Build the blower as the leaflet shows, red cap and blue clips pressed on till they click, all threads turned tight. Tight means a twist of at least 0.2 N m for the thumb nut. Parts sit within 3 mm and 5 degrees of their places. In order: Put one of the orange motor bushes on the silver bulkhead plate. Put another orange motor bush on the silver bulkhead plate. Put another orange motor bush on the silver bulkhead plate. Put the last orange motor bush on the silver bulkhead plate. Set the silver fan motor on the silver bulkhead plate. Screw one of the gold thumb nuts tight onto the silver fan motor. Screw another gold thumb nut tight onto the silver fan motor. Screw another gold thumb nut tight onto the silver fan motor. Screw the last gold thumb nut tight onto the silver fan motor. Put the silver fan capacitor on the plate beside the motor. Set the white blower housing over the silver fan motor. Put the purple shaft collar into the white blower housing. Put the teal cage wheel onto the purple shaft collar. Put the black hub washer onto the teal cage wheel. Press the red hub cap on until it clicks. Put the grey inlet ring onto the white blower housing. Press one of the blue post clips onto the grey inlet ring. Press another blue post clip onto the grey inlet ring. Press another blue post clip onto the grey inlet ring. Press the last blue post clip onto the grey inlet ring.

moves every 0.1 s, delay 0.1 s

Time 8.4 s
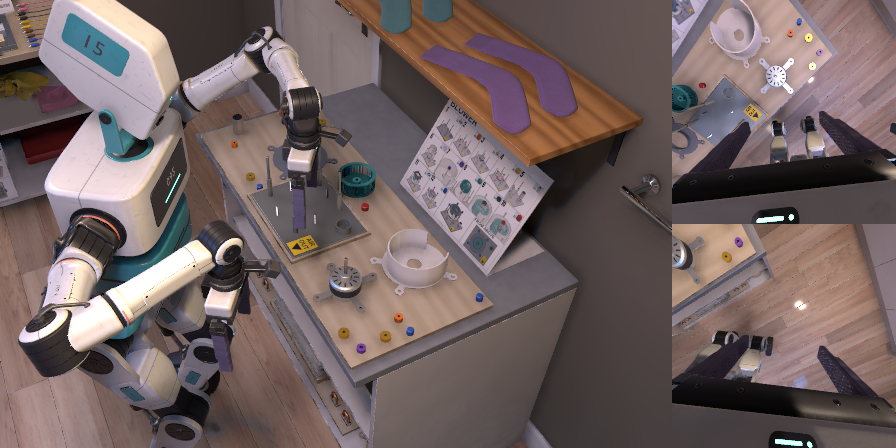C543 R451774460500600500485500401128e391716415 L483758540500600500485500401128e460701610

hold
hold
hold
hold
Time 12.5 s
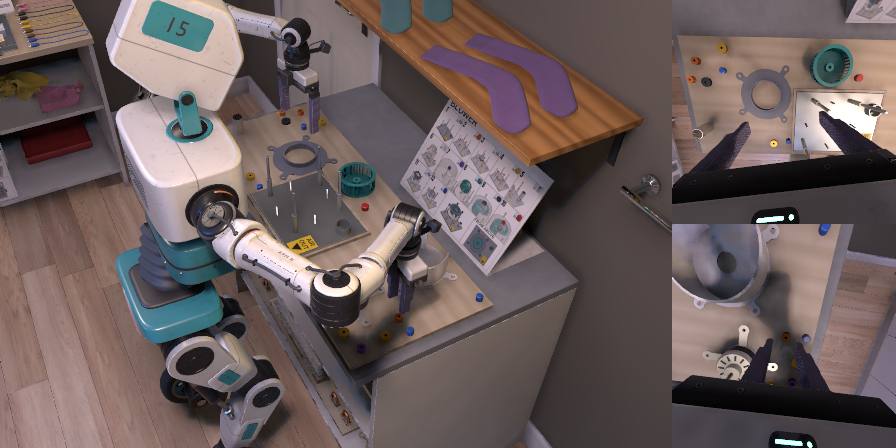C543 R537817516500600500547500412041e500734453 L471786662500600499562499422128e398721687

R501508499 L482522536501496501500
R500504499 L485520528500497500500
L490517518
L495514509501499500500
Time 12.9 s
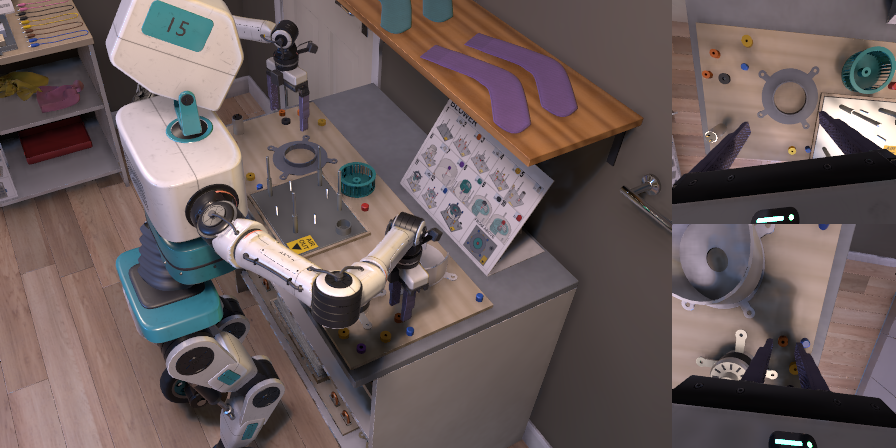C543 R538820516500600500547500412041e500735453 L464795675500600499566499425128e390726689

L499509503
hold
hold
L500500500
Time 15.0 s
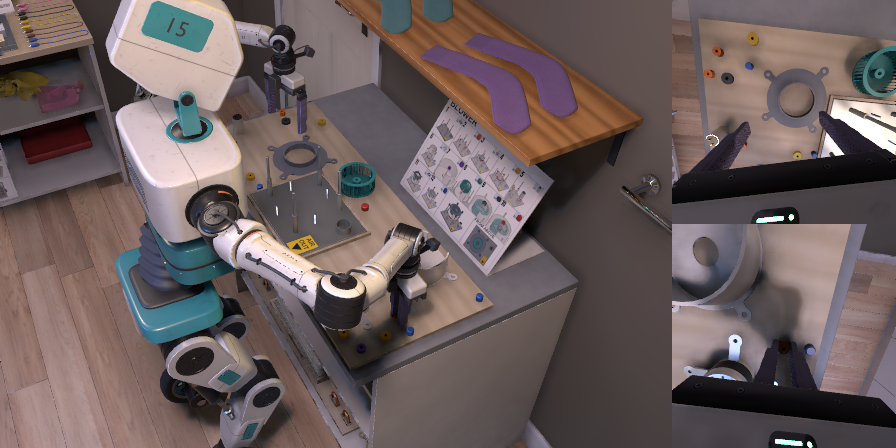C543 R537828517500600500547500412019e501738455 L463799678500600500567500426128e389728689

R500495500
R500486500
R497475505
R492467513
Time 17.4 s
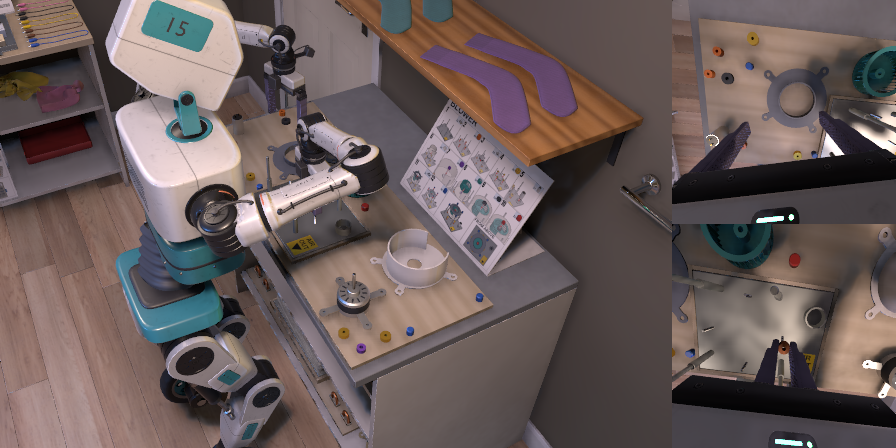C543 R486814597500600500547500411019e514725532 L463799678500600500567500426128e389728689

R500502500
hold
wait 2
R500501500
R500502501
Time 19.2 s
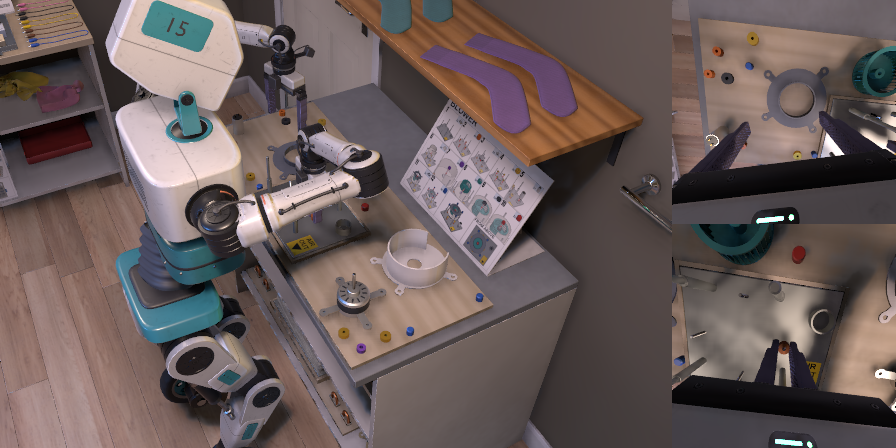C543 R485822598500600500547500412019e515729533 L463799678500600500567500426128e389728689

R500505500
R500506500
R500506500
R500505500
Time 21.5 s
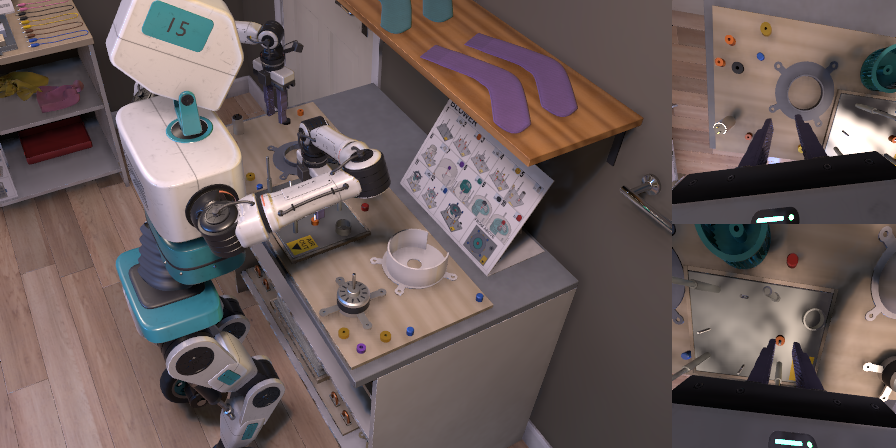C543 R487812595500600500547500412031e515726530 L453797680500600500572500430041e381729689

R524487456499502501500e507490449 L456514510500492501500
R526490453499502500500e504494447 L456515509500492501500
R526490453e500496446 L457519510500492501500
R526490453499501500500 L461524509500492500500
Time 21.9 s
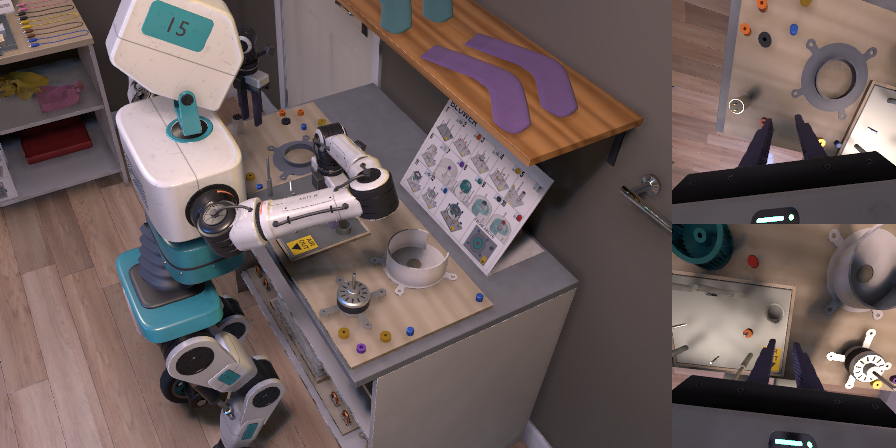C543 R499805574500600501545501410031e518721503 L432805685500600500580500441041e357742684

R526491453499502500500 L468527507500494501500
R526491454 L476528505500496501500
R527491453499501500500 L485526504
R527491453499502500500e483507454 L492520502500499500500
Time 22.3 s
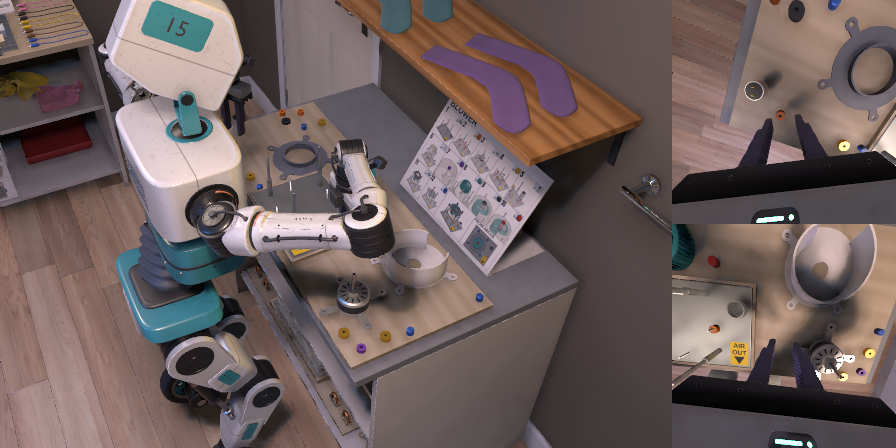C543 R509802556500600501543501410031e515722484 L421815687500600500584500446041e347747679

R527491453e480506456 L497512501500499500500
R527490453499501500500
R525491457499502500500 L501501500
R521494462
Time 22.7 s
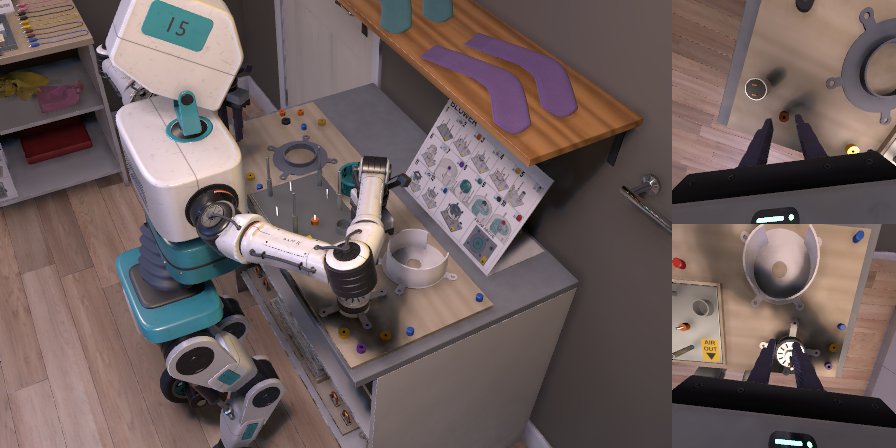C543 R522797534499600501540501408031e504728460 L420820687500600500585500447041e346748678

R516500472
R511506483499501499500
R505508491
R502505497
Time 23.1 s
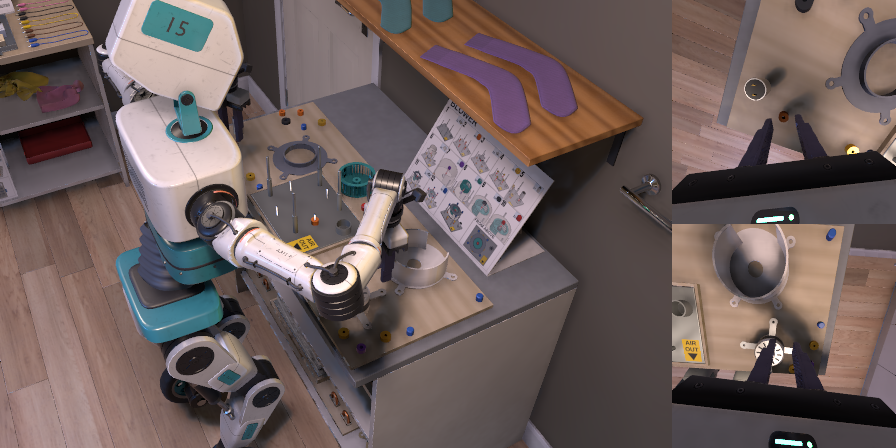C543 R527798525500600501539501408031e500731454 L420820687500600500585500447041e346748678

hold
hold
R500500500
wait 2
L500510501
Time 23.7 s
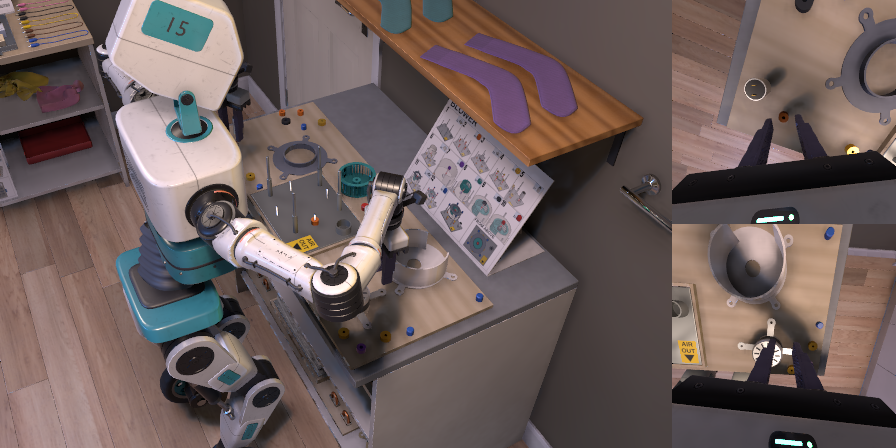C543 R527799525500600500539500408031e500731454 L420820687500600500585500447041e346748678

L500520502
L500520501
L500514500
L499508500
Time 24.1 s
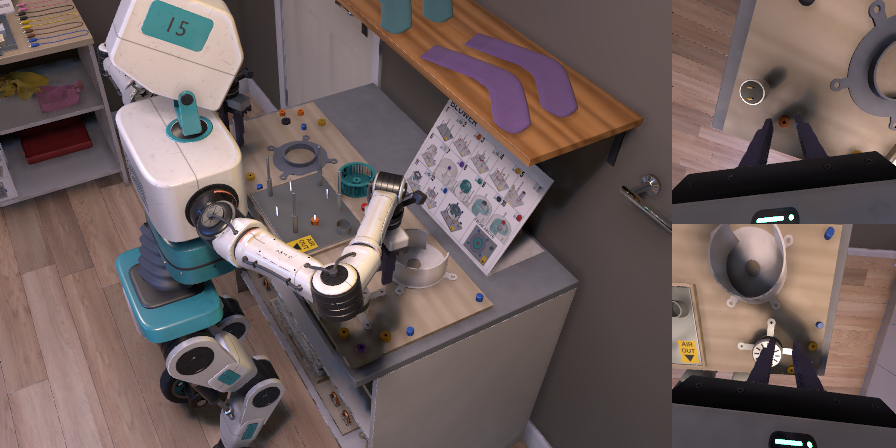C543 R527799525500600500539500408031e500731454 L420827688500600500585500447041e347747679

L500503500
hold
hold
hold
L500500500500500500460
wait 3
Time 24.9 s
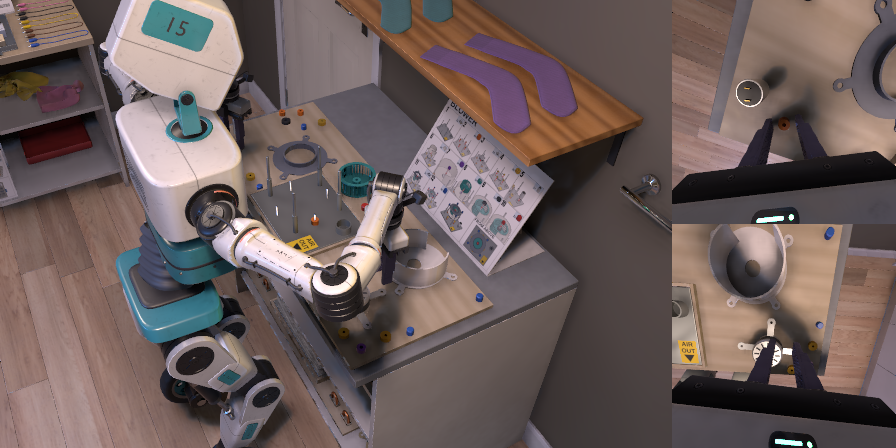C543 R527799525500600500539500408031e500731454 L420828688500600500585500447041e347747679

hold
hold
hold
hold
L501495499
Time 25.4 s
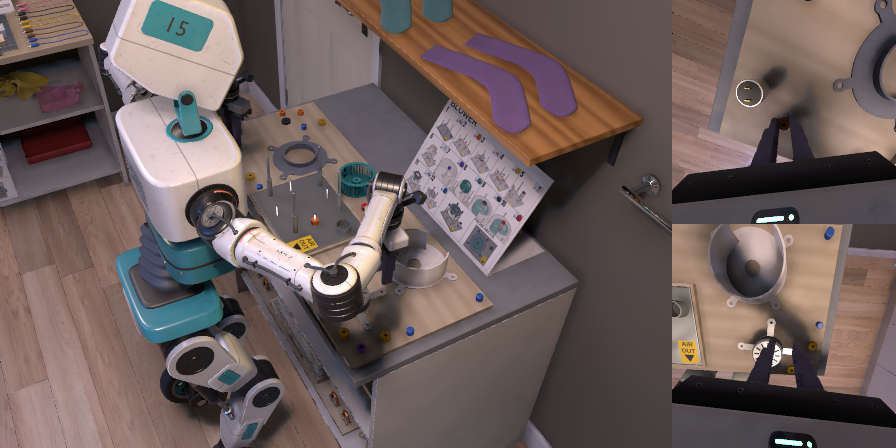C543 R527799525500600500539500408031e500731454 L420828688500600500585500447020e347747679

L502487498
L507482491
L517482480
L526485470
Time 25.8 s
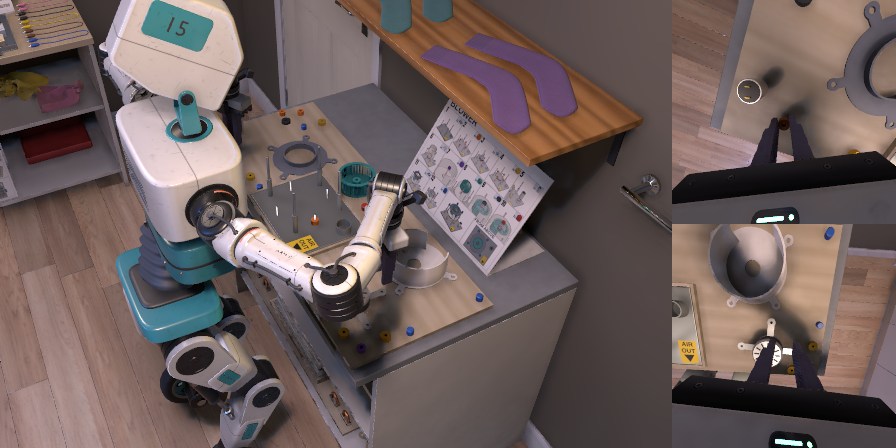C543 R527799525500600500539500408031e500731454 L423822685500600500585500447020e349746681

L530488464
L532491461
L532491461
L533491461e549482511
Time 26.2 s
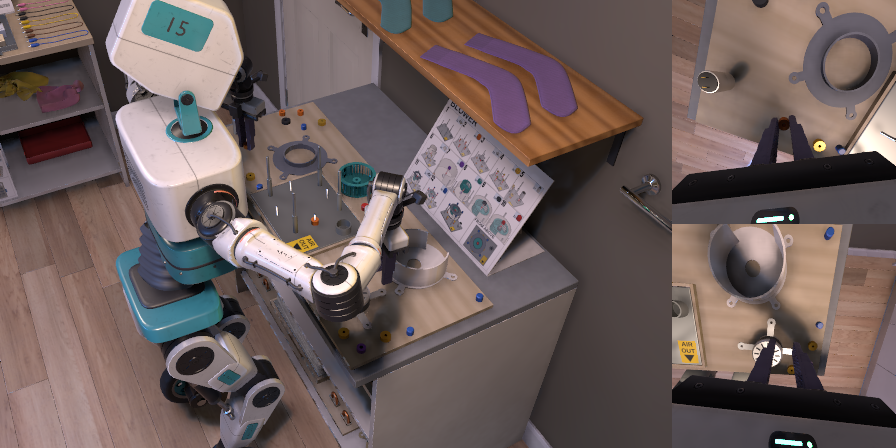C543 R527799525500600500539500408031e500731455 L436817669499600501585501447020e367739688

L533491461e550480508
L532491462e552480503
L532490462
L533491461
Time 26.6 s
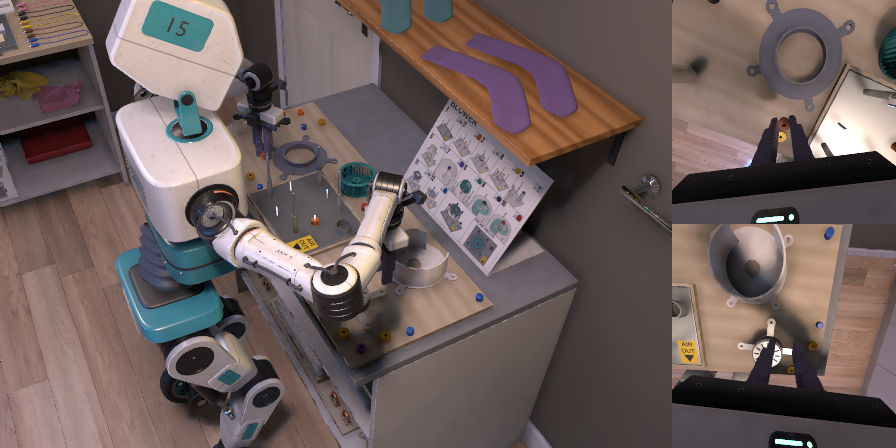C543 R527799525500600500539500408031e500731455 L449814654499600500585501447020e384733690

L533492461
L530496464
L525502471
L517508480e526497491
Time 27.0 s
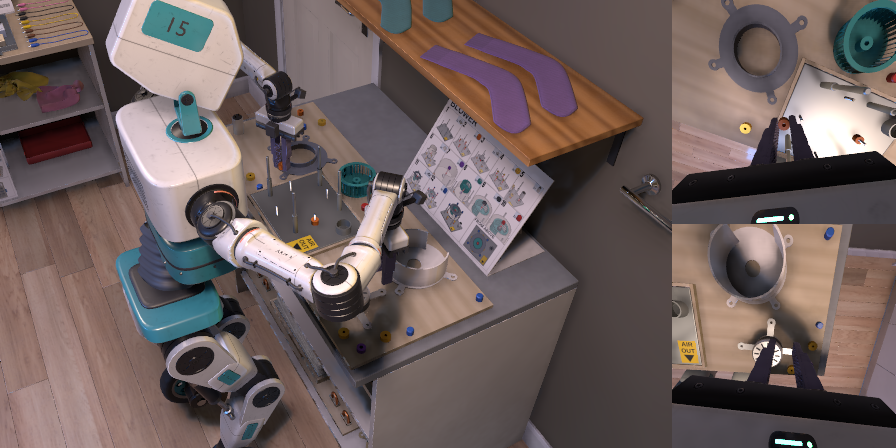C543 R527799525500600500539500408031e500731455 L464811636499600500585501447020e412727685

L508510491e513500495
L502509498
L500506500
hold
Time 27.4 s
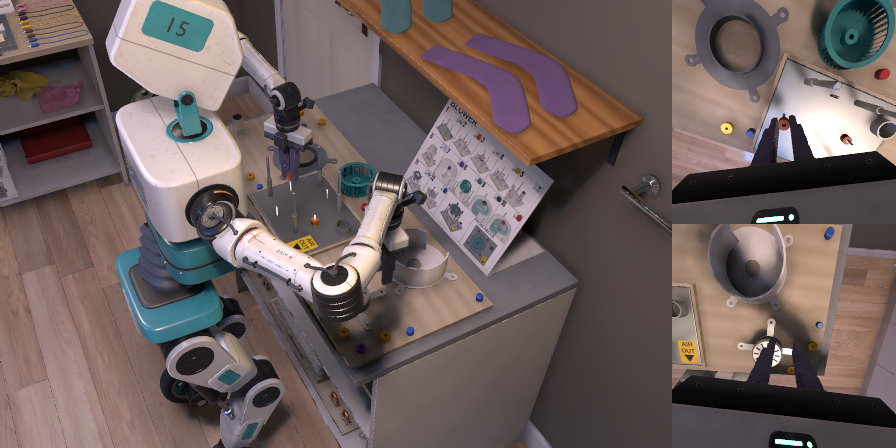C543 R527799525500600500539500408031e500731455 L467815632500600500585500447020e416728684

hold
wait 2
L500501500
L500503500
L500504500
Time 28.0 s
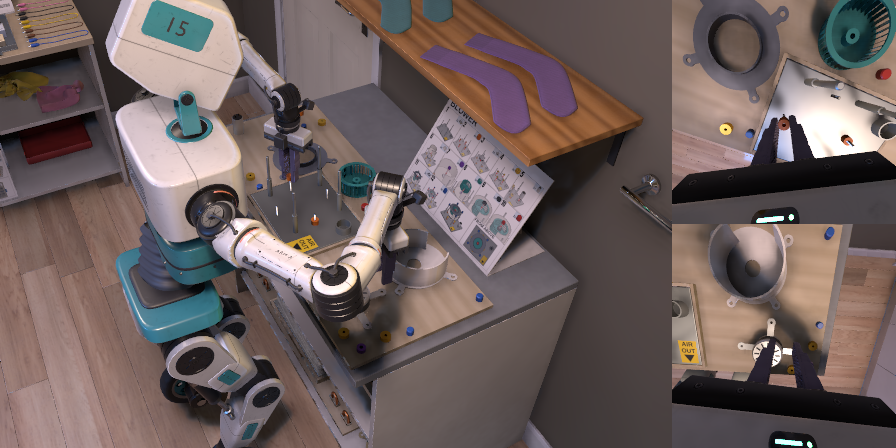C543 R527799525500600500539500408031e500731454 L467815632500600500585500447020e416728684

L501505501
L501506500
L500506500
L500506500
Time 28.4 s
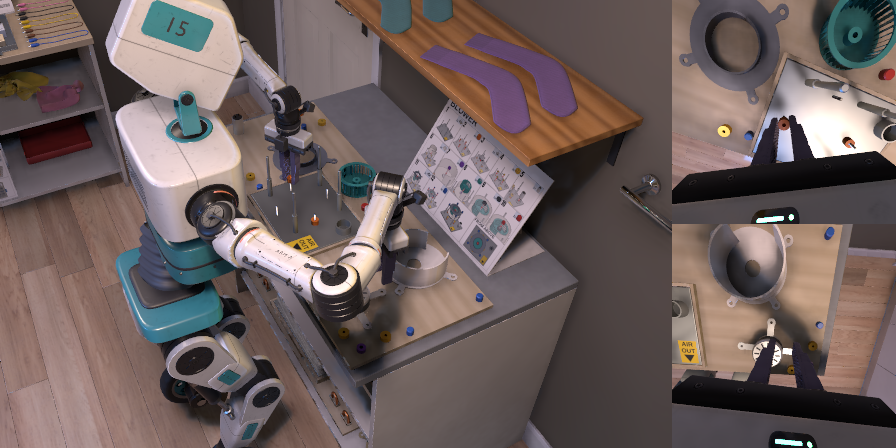C543 R527799525500600500539500408031e500731454 L467817632500600500585500447020e416729684

L500505500
L500505500
L500506500
L500506500
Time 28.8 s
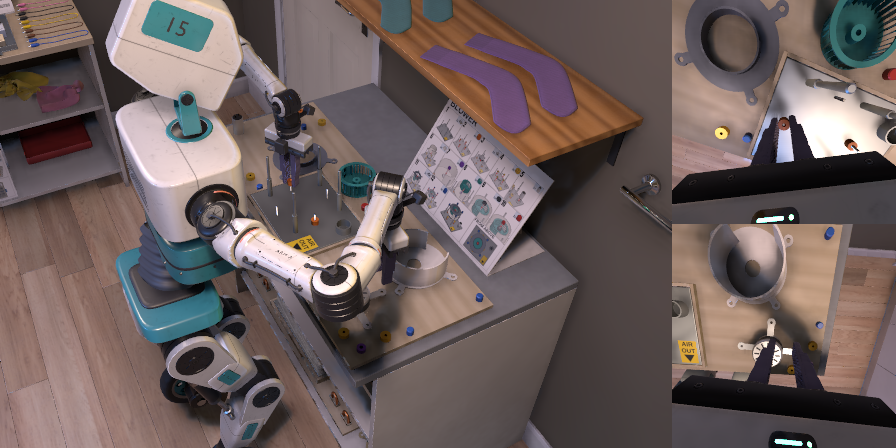C543 R527799525500600500539500408031e500731454 L467820632500600500585500447020e417731684

L500506500
L500506500
L499505500
L499505500
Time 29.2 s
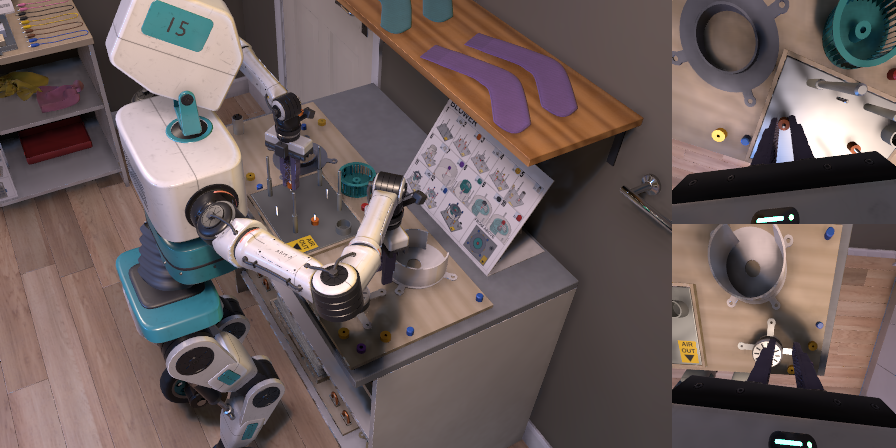C543 R527799525500600500539500408031e500731454 L467823632500600500585500447020e417732684

L500506500
L501506500
L500504500
L500502500
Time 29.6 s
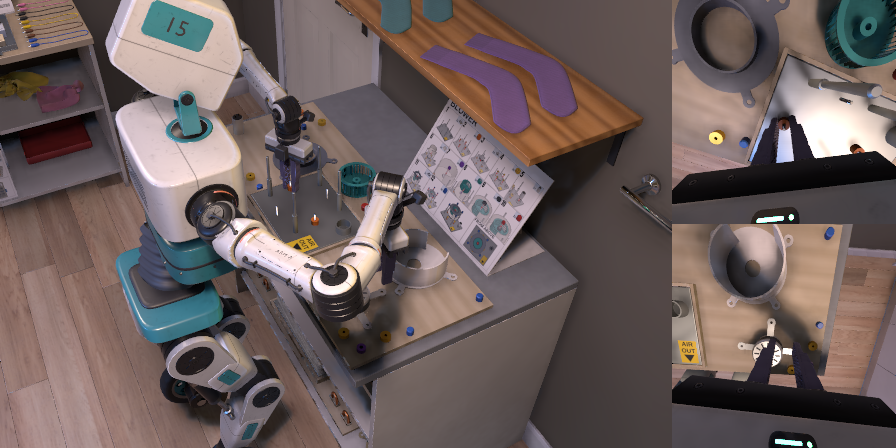C543 R527799525500600500539500408031e500731454 L467825632500600500585500447020e418733684

hold
hold
L500501500500500500521
hold
hold
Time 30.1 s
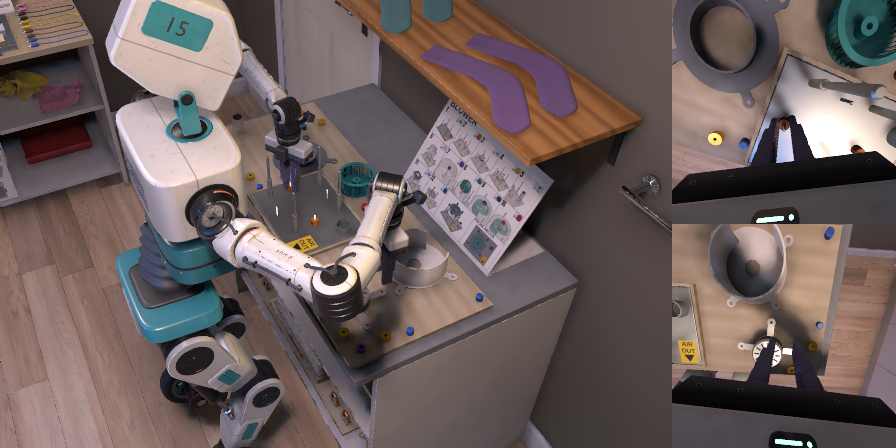C543 R527799525500600500539500408031e500731454 L467825632500600500585500447034e418733684

L500500500
L500496500
L500486500
L500475503
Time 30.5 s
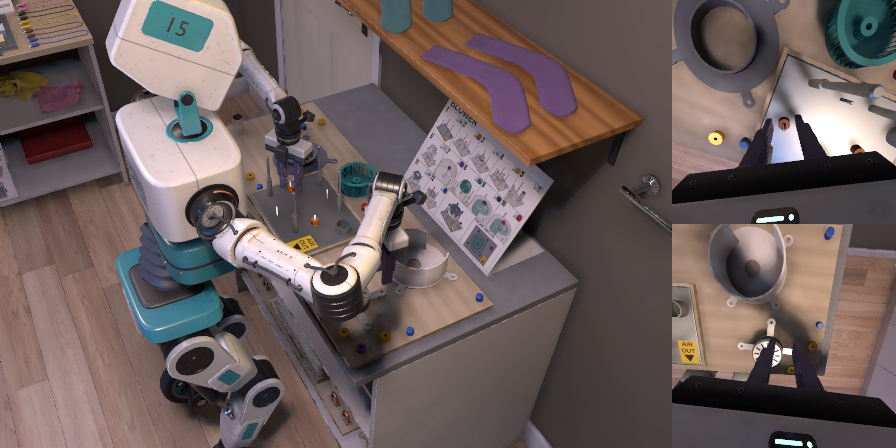C543 R527799525500600500539500408031e500732454 L467823632500600500585500447041e417732684

L499466510501498500500
L497468522500496500500e477485505
L495482538500494500500
L494496551500493501500
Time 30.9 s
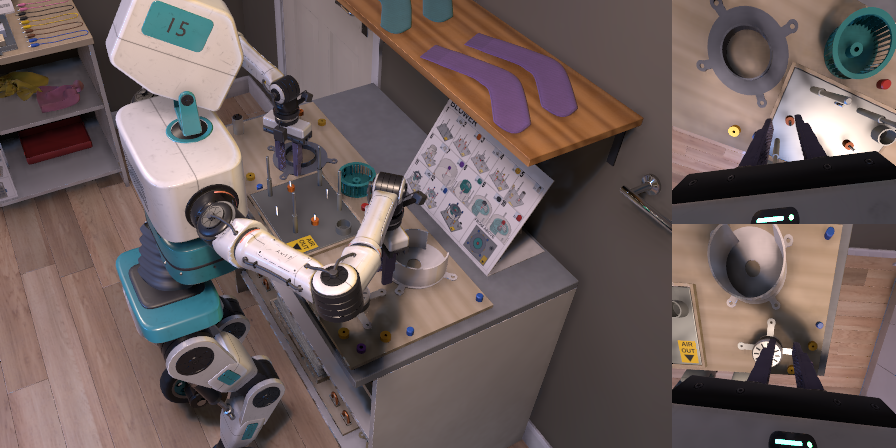C543 R527799525500600500539500408031e500732454 L466811642501600500588499452041e407727686

L493503555500492501500
L493504555500491500500
L493503554501492500500
L493503554501492500500e479504502
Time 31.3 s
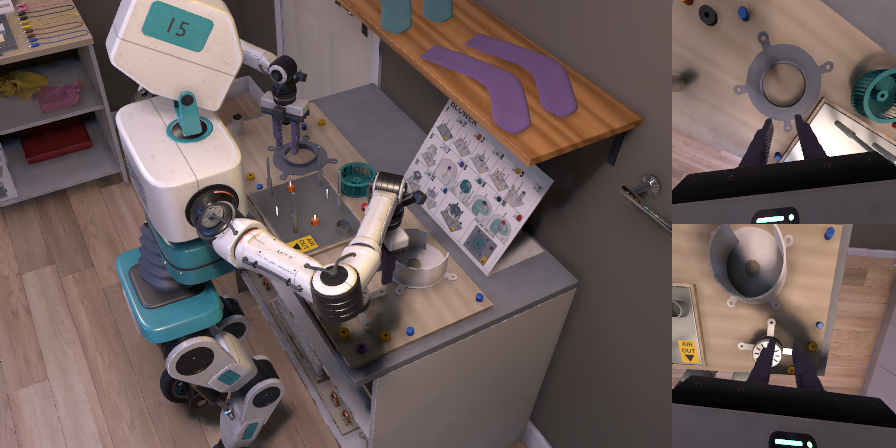C543 R527799525500600500539500408031e500732454 L464812663500600499592499462041e396731689

L493504554501491500500e483502501
L494503555501491500500
L494503555501492500500
L494503554501492500500
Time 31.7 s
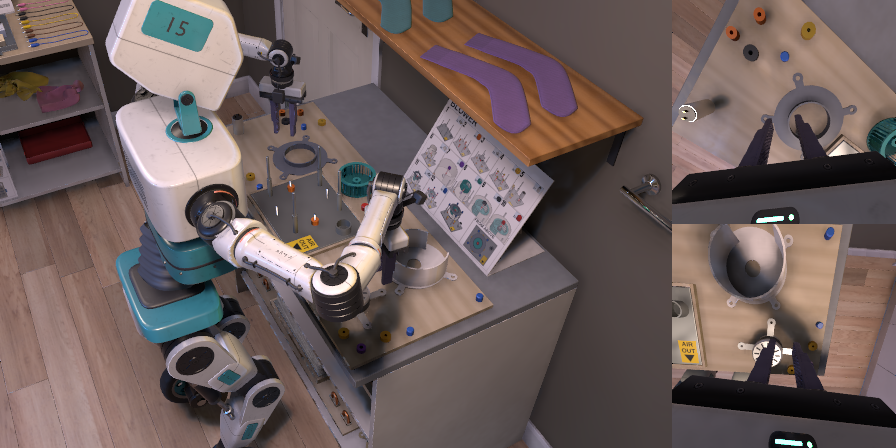C543 R527799525500600500539500408031e500731454 L460814690500600499597500475041e386734690

L493504554501492500500
L493503554501492500500
L494503554501491500500
L495504551501492500500
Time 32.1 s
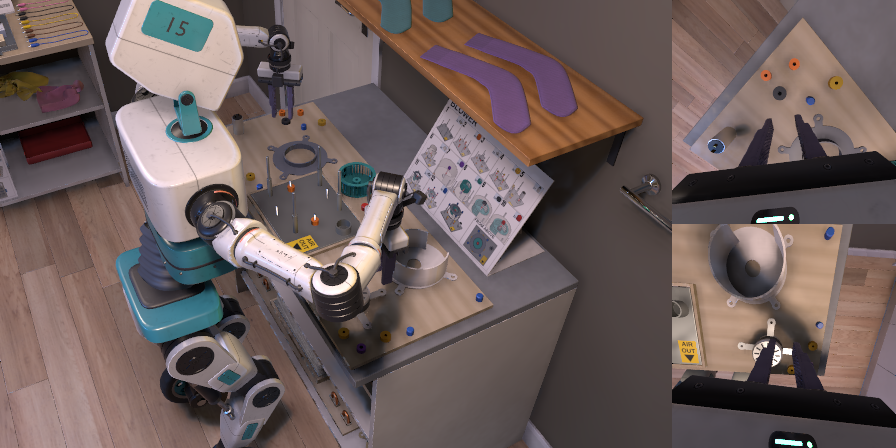C543 R527799525500600500539500408031e500731454 L457815714500600499599500488041e387736690

L495505545501493500500e515500500
L497506535501495500500
L499509522501497500500
L500511511501498500500
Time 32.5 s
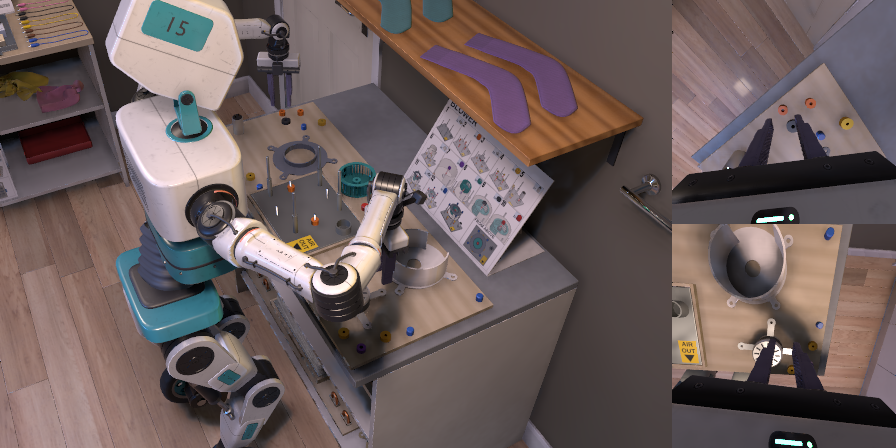C543 R527799525500600500539500408031e500731454 L455818729500600499600500496041e393737690

hold
L500502500
hold
hold
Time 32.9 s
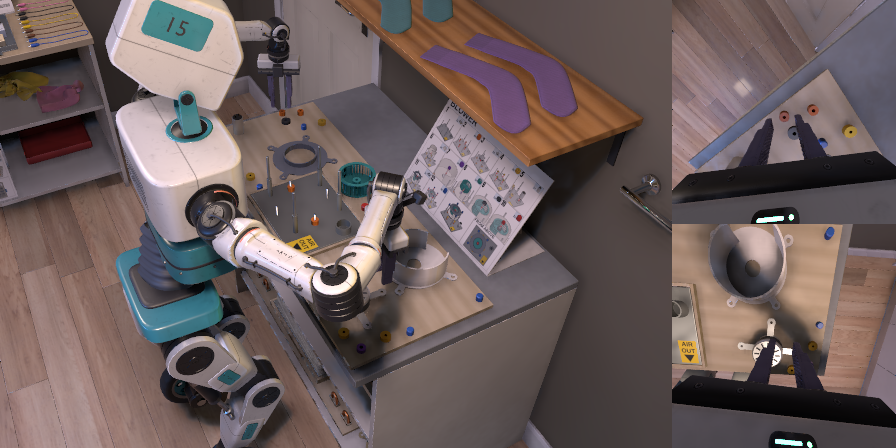C543 R527799525500600500539500408031e500731454 L455820730500600500600500497041e393737690

hold
L501510501
L500520502
L500520501
L500513501
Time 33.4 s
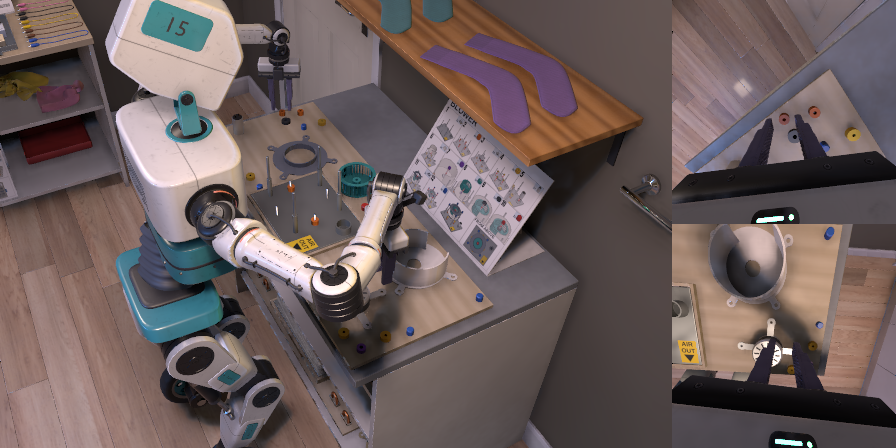C543 R527799525500600500539500408031e500731454 L455825731500600500600500497041e395740690

L500507500
hold
hold
L500501500
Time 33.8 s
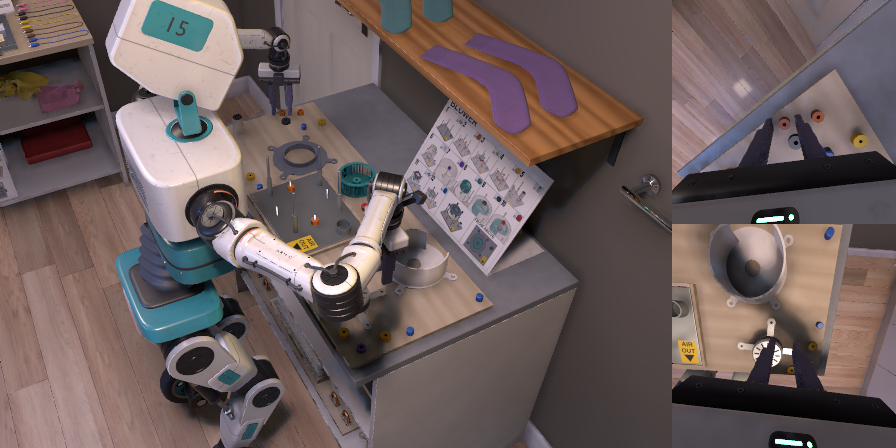C543 R527799525500600500539500408031e500731454 L455828731500600500600500497041e395741690

hold
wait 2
L500499500500500500460
hold
L500500500
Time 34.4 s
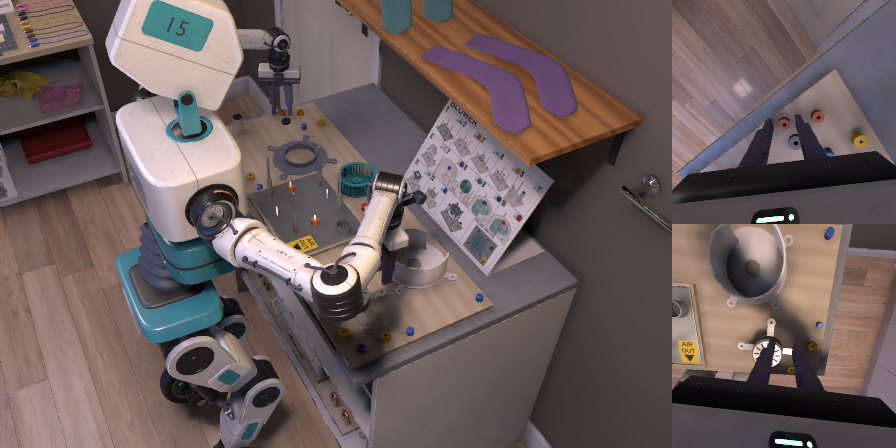C543 R527799525500600500539500408031e500731454 L455828731500600500600500497041e395741690

hold
hold
hold
hold
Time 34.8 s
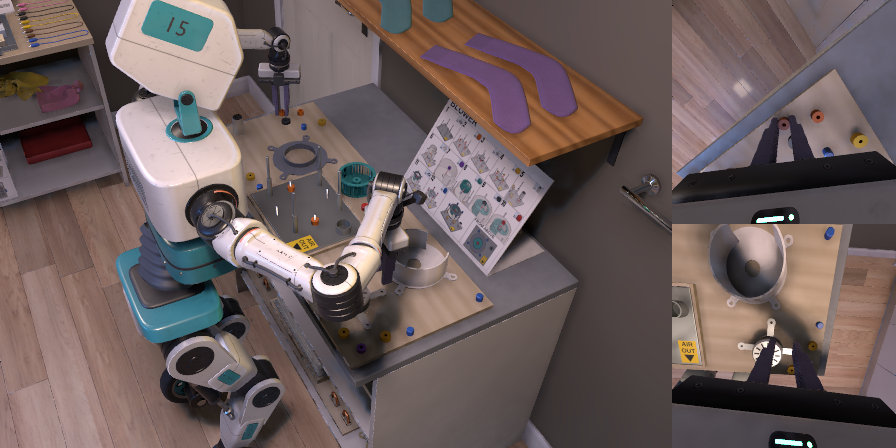C543 R527799525500600500539500408031e500731454 L455828731500600500600500497020e395741690

hold
L500495499
L500486499
L500477491
L501472479
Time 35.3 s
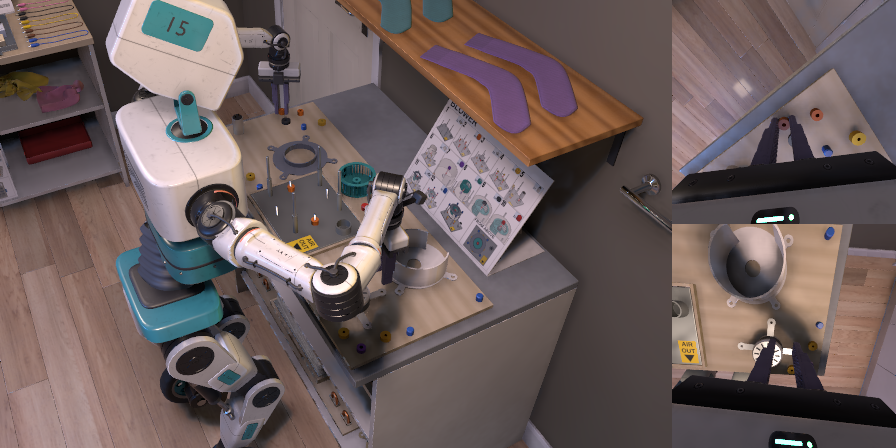C543 R527799525500600500539500408031e500731454 L455824730500600500600500497020e393738690

L501473466
L501477455
L501480449
L501481448e488493499
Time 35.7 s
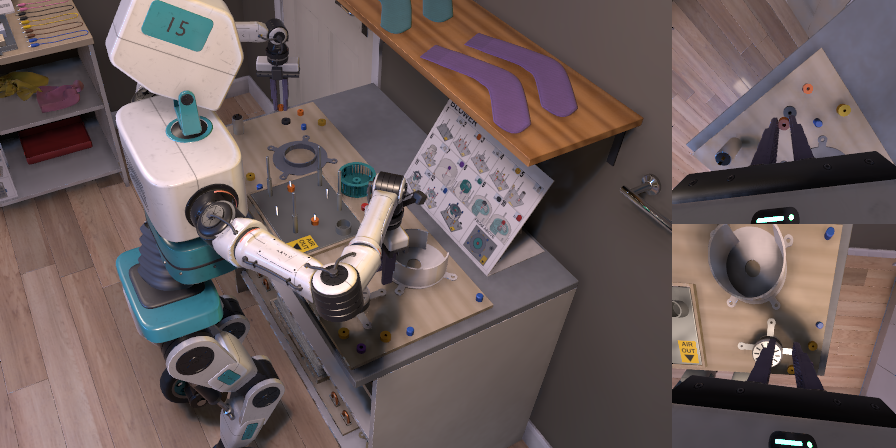C543 R527799525500600500539500408031e500731454 L456814717500600501600500497020e386735690

L502481448e491490498
L502481447
L501481447
L501481448
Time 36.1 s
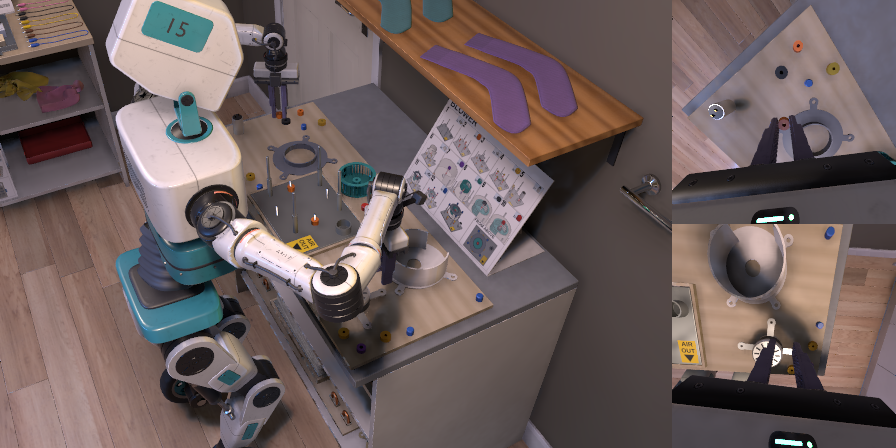C543 R527799525500600500539500408031e500732455 L456805691500600501600500497020e381732689

L502482448
L502482447
L502481447
L502481448e518483497
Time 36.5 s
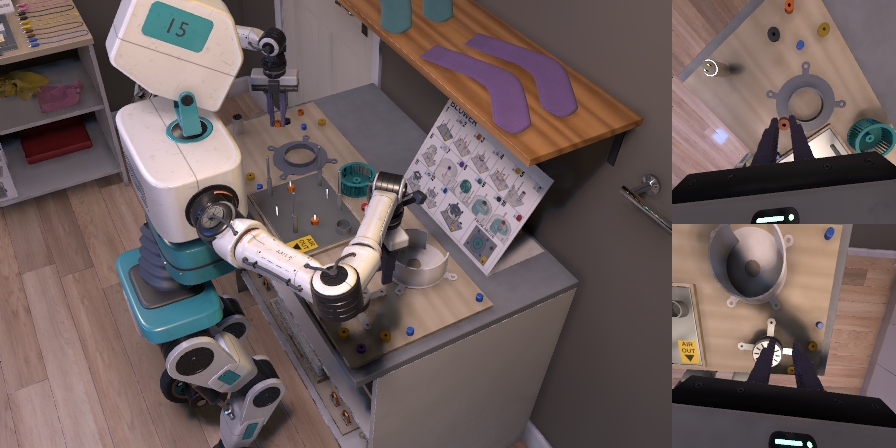C543 R527799525500600500539500408031e500732455 L457796668500600501600500497020e386727689

L502481448e522480495
L502481447e525481494
L502482447e528479491
L502484447e530477488
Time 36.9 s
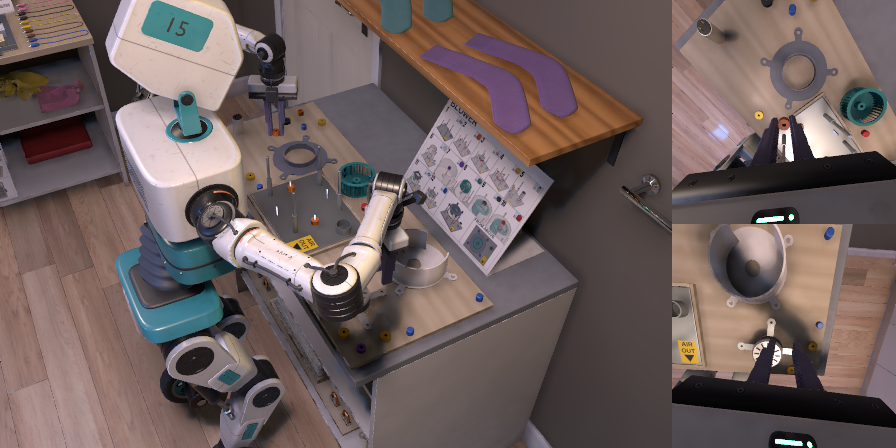C543 R527799525500600500539500408031e500731455 L458788646500600501600500497020e397718686

L503488445e534478485
L503494444e538480482
L502508450e537487482
L502526460e535498485
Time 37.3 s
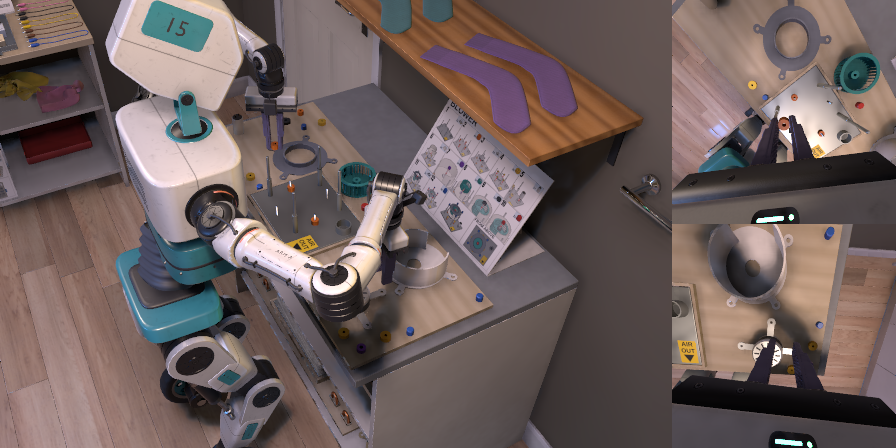C543 R527799525500600500539500408031e500731455 L458784625500600501600500497020e409711680

L502541469e534508488
L502548474e534514489
L502547479e531517489
L501541485e525517491
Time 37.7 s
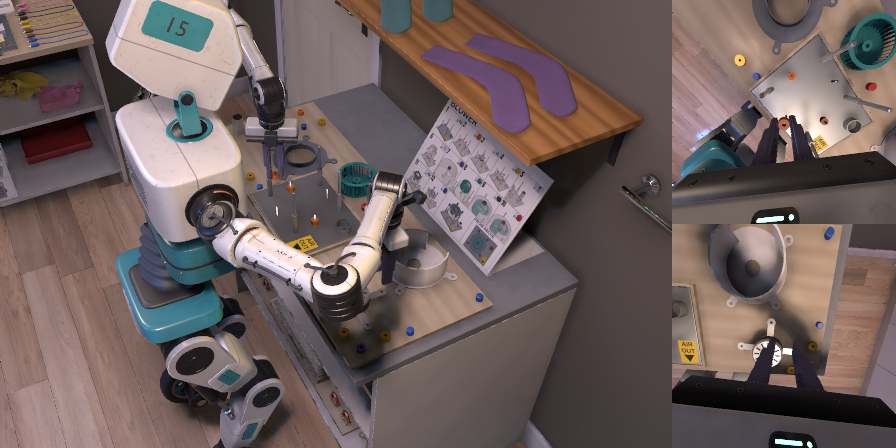C543 R527799525500600500539500408031e500731455 L459799611499600501600501497020e424712674

L501532490
L500522495
L500512498
L500505500
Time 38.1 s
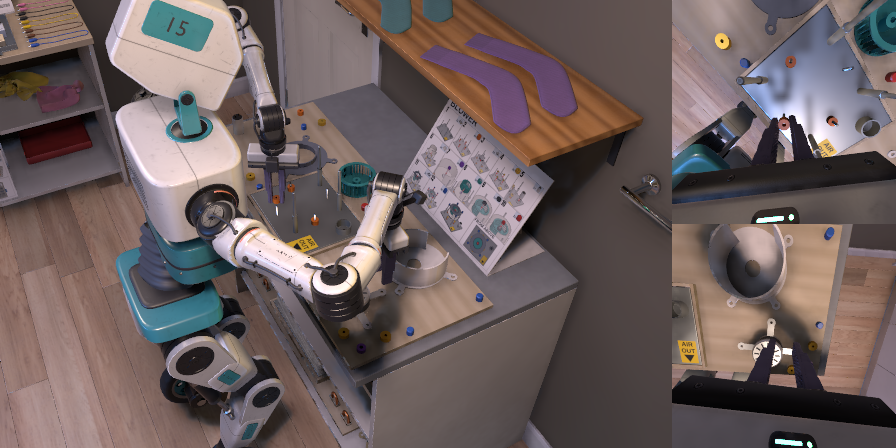C543 R527799525500600500539500408031e500731454 L459814606499600500600501497020e433719671

hold
hold
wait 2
L500501500
L500503500
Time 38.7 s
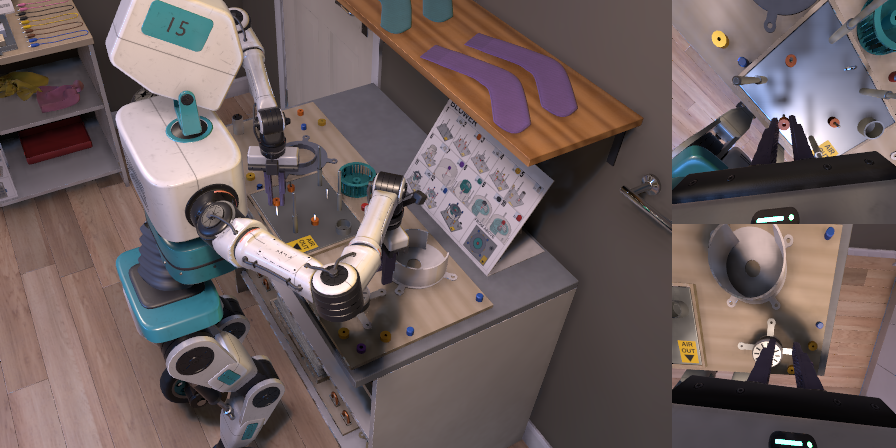C543 R527799525500600500539500408031e500731454 L459815606500600500600500497020e433720671

L500505500
L500506500
L500506500
L500505500
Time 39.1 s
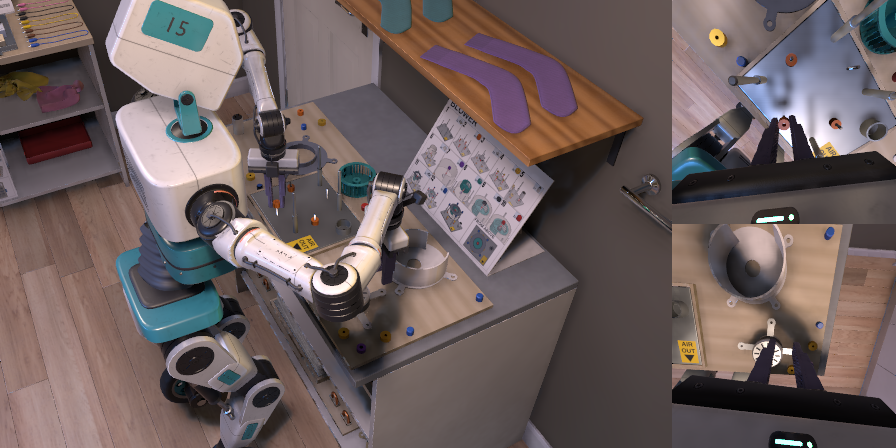C543 R527799525500600500539500408031e500731454 L459817606500600500600500497020e434721671

L500505500
L500506500
L500506500
L500506500
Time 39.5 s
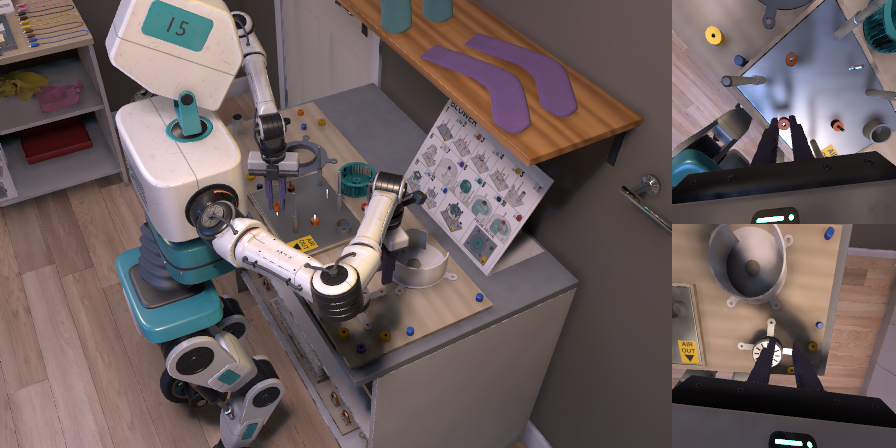C543 R527799525500600500539500408031e500731454 L459820606500600500600500497020e435723671

L500506500
L500505500
L500505500
L500506500
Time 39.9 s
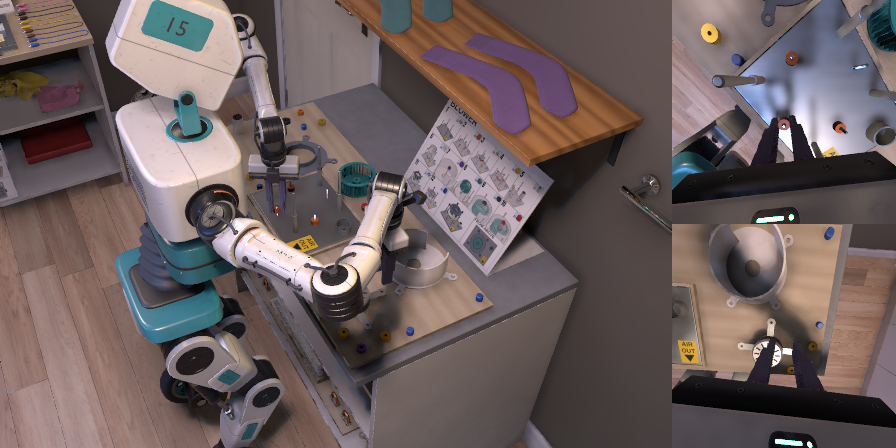C543 R527799525500600500539500408031e500731454 L459822606500600500600500497020e436724671

L500506500
L500505500
L500505500
L500504500
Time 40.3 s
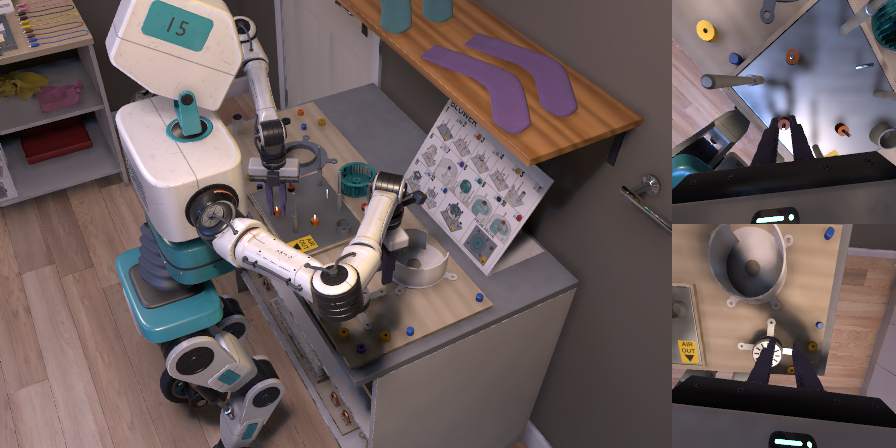C543 R527799525500600500539500408031e500731454 L459825606500600500600500497020e437726670

L500502500
hold
hold
L500501500500500500522
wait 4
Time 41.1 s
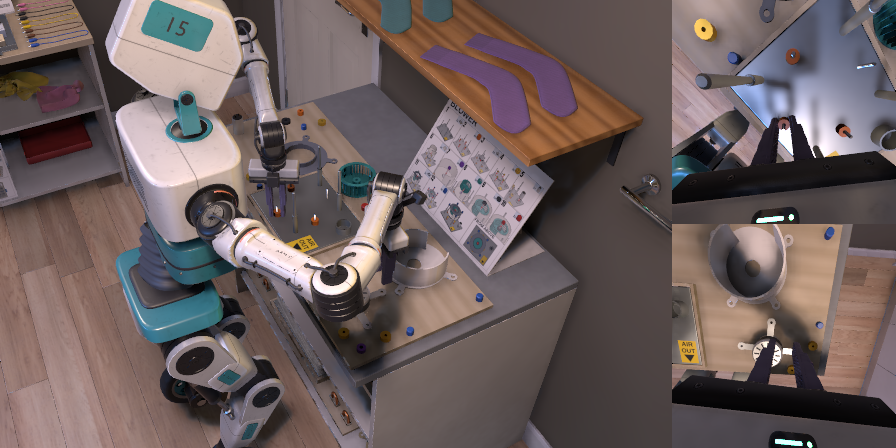C543 R527799525500600500539500408031e500731454 L459825606500600500600500497034e437726670

hold
L500494500
L500484500e495487500
L500471501
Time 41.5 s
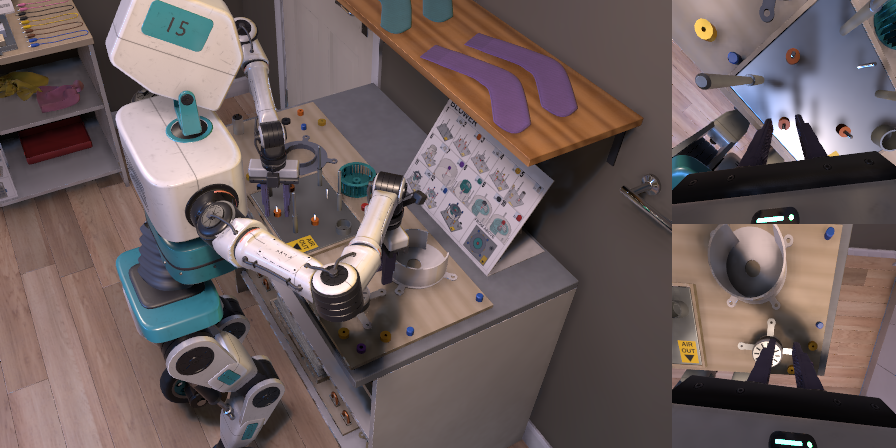C543 R527799525500600500539500408031e500731454 L459825606500600500600500497042e436726670

L500459503
L500452509
L501449515500499500500
L502449520e468479510
